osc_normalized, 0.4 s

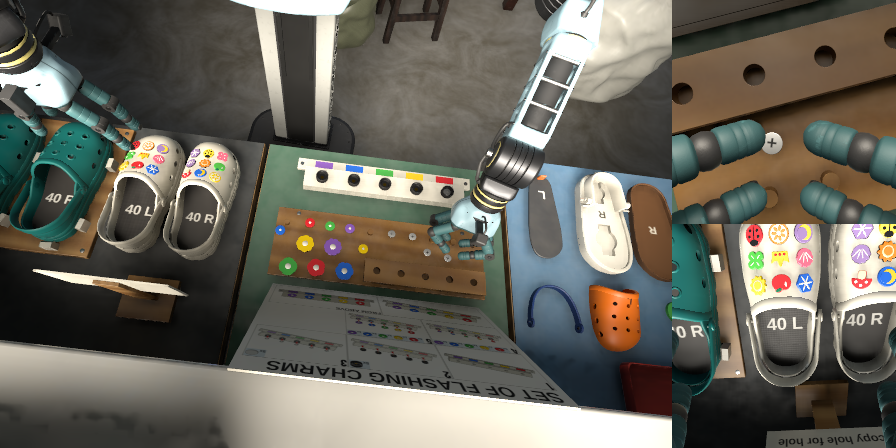R 466 -210 240, 0 0 -100, 0 100 0, 112, tips 19 -66 131, 19 66 131, -19 66 131, -19 -66 131. L 499 431 46, 44 -11 -89, -22 -98 1, 17, tips 19 16 109, 19 -16 109, -19 -16 109, -19 16 109. Base. Camera 735 189 710, -36 1 -93, -15 99 6

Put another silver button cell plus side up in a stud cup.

[-0.003, 0.000, 0.001, 0.000, 0.000, 0.000, -1.00, 0.000, 0.000, 0.000, 0.000, 0.000, 0.000, 0.000, 0.000, 0.000, 0.000, 0.000, 0.000, 0.058, 0.004, -0.073, -0.003, -0.030, -0.073, 0.70, 0.000, 0.000, 0.000, 0.000, 0.000, 0.000, 0.000, 0.000, 0.000, 0.000, 0.000, 0.000, 0.000, 0.000, 0.000]
